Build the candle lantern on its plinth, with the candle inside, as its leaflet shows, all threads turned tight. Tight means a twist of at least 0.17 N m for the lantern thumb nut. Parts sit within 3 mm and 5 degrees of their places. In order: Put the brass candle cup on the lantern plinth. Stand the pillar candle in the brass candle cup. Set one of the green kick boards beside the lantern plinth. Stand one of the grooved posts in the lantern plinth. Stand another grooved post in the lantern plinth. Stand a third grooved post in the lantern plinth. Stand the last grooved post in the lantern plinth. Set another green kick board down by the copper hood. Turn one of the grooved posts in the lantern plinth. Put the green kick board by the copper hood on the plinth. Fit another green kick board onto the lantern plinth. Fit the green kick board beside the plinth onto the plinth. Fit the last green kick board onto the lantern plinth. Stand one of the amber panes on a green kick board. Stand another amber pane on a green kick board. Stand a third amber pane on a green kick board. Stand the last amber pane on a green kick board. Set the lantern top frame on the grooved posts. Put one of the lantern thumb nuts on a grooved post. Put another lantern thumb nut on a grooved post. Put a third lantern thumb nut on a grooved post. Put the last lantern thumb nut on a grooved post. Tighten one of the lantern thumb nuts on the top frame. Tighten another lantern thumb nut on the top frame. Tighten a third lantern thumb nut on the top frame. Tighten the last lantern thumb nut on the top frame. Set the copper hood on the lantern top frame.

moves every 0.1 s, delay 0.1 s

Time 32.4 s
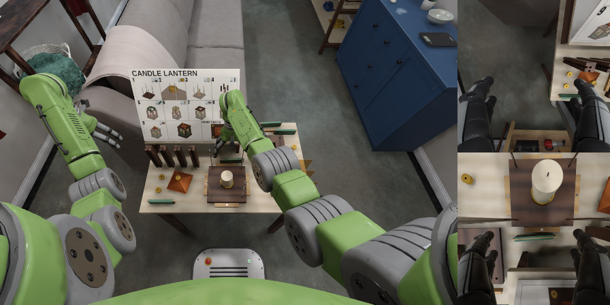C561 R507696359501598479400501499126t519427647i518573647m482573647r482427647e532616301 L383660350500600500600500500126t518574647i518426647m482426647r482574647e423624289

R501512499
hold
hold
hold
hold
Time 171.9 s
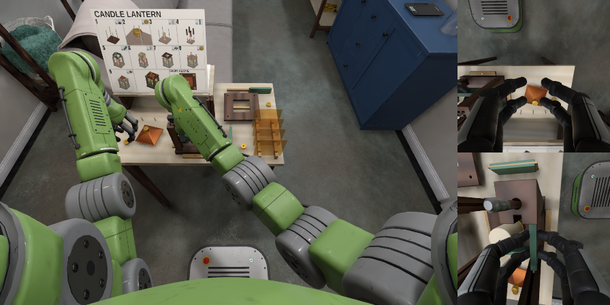C561 R468663358502599516499516401007t519488646i518511646m482511646r482488646e515611290 L416643346500600500400500504022t518519646i518481647m482481647r482519646e441602277

R501532496513500500500
R501530497509500500500
R501524499
R501514499
Rt500513494i500487495m500489497r500518492
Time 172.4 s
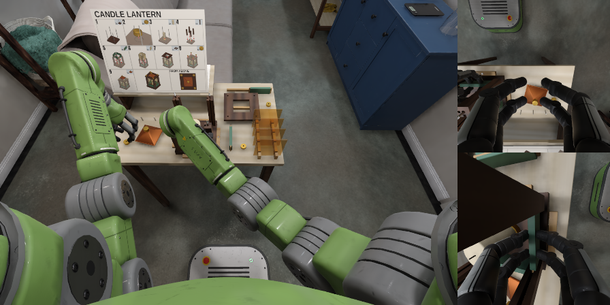C561 R468677358503595531499531405007t519487647i518510645m482510645r482487647e518623281 L416643346500600500400500504022t518519646i518481647m482481647r482519646e441602277

hold
hold
R501499499
hold
hold
hold
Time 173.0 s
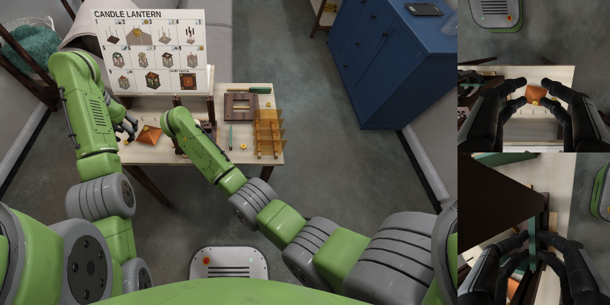C561 R468677358502595530499530405007t519487647i518510645m482511646r482487647e518623281 L416643346500600500400500504022t518519646i518481647m482481647r482519646e441602277

R501499499
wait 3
Rt500510496i500491497m500492497r500513495 Lt500501500i500499499m500499500r500501500
Rt500503499i500497499m500498499r500504499
Rt500499500i500501500m500501500r500499500
Rt500499500i500501500m500501500r500499500
Rt500498499i500502500m500502500r500498499
Rt500498499i500502500m500502500r500498499
Rt500495499i500506500m500506500r500495499
Rt500496500i500506501r500496500
hold
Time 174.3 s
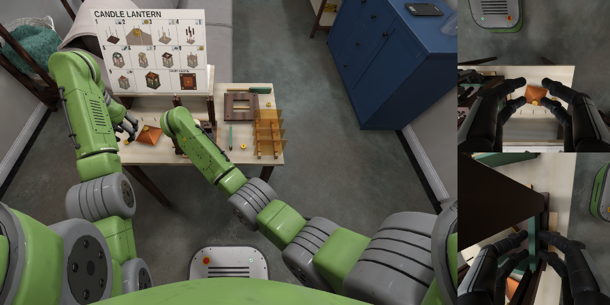C561 R468677358503595531499531405015t519483647i518514646m482514646r482483647e518623281 L416643346500600500400500504024t518520646i518480646m482480647r482520646e441602277

hold
hold
hold
R501496499
R501484499t500501500
R501470498m500501500
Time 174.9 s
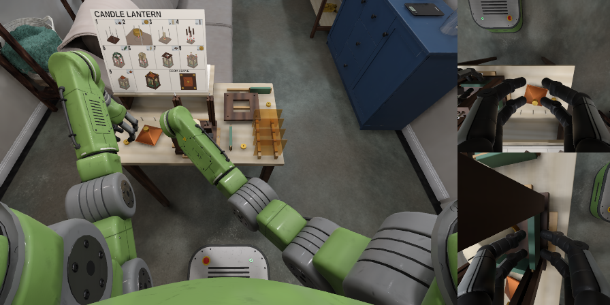C561 R468676358503595531499531405022t519480647i518519646m482518646r482481647e518623281 L416643346500600500400500504024t518520646i518480646m482480647r482520646e441602277

R501458499
R501453499498500500500 L501496498
R501451501491500500500 L501485499
R501451502484500501500 L504477501
R501450503479500501500 L514479511e502493514
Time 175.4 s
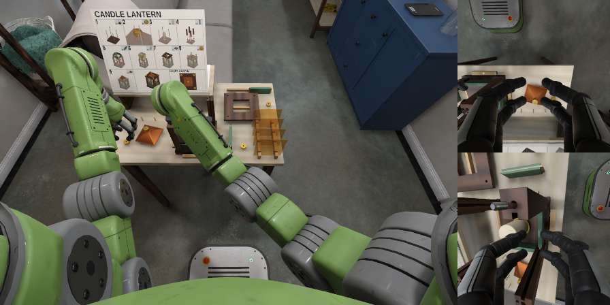C560 R468655358502597524499524403021t519481647i518519646m482519646r482481647e516615285 L416639347500600500400500503024t518520646i518480646m482480647r482520646e441601277

R502452503478500501500 L527486520
R506455501485500501500 L539492529500499500500
R514463498494500501500 L546494532
R532476495 L550495531
R549487493 L552495529
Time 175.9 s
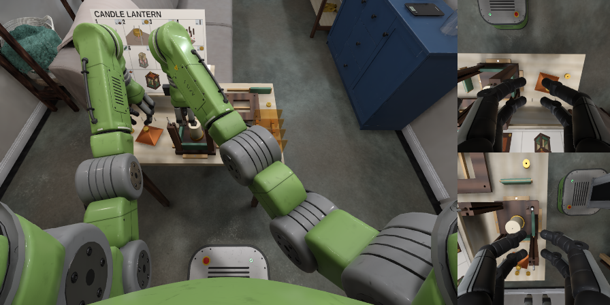C561 R472634358500600500499500400021t519481647i518519646m482519646r482481647e514592296 L433634359500600499400500503024t518520646i518480646m482480647r482520646e445598286

R560497492 L554497526
R562502493 L555498524501499500500
R562506494 L557499520
R561507494 L557499515
R562507493e530501483 L559500509
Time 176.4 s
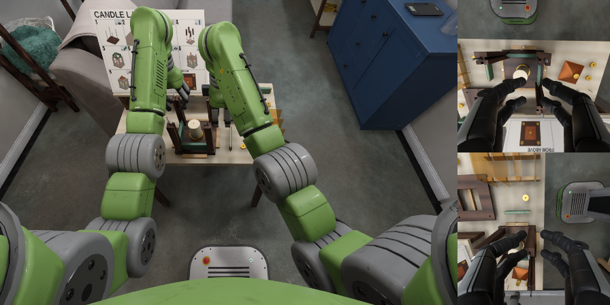C561 R501633355499600501499501400021t519481647i518519646m482519646r482481647e530595288 L460633372499600499400499502024t518520646i518480646m482480647r482520646e455597299

R562507493e528504485 L559500504
R562508492 L560501500501499499500
R562509492 L559502498
R562508494e521516493 L558502497e527484499
R561509494e520517495 L553506495e523482497
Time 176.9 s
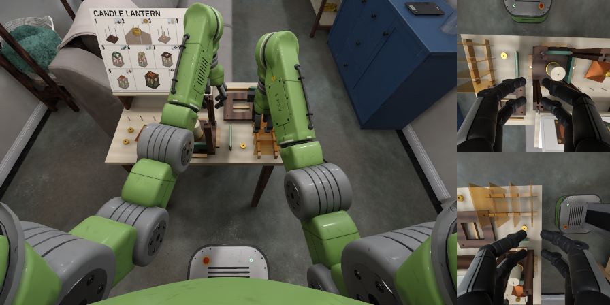C561 R532636352499600500499500400021t519481647i518519646m482519646r482481647e544597280 L491633374499600499400499501024t518520646i518480646m482480647r482520646e469597304

R561510493e520512494 L540511495e517493496
R561510492e511503497 L523519496e511511499
R559508493 L509534498
R559507493e519508500 L501548499501499499500e500518499
R559507493 L498557499
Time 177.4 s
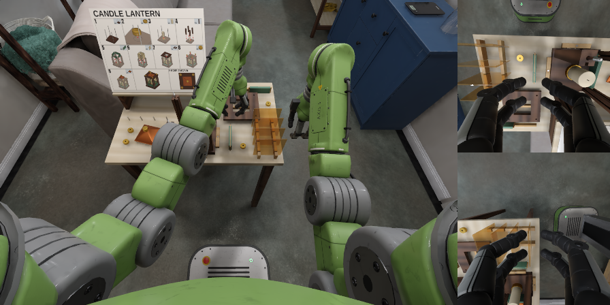C561 R563641349499600500499500400021t519481647i518519646m482519646r482481647e554602276 L505645373499600499400499501024t518520646i518480646m482480647r482520646e477596303

R557506493 L498556499
R550505494 L498551498
R539503495 L499538499
R521501497 L498521499
R507500498 L498507498
